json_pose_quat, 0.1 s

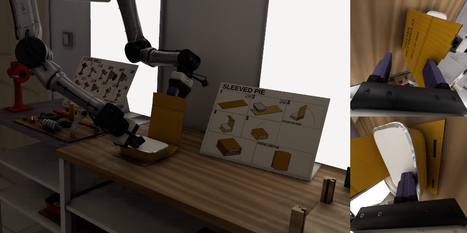R 432 -48 62, -3 71 -71, 3 -71 -71, 0. L 420 193 188, 3 -47 -88, 4 -88 47, 64. Base. Camera 1366 -999 536, -60 76 -27, 77 63 5
{"right": {"position": [0.432, -0.048, 0.062], "rotation": [0.383, -0.923, -0.020, 0.008], "gripper": 0.000}, "left": {"position": [0.420, 0.193, 0.188], "rotation": [0.243, 0.970, 0.023, 0.008], "gripper": 0.064}, "base": [0.000, 0.000, 0.000]}

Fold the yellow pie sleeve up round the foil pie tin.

{"right": {"position": [0.430, -0.047, 0.060], "rotation": [0.382, -0.924, -0.021, 0.009]}, "left": {"position": [0.420, 0.170, 0.158], "rotation": [0.255, 0.967, 0.023, 0.009], "gripper": 0.094}}
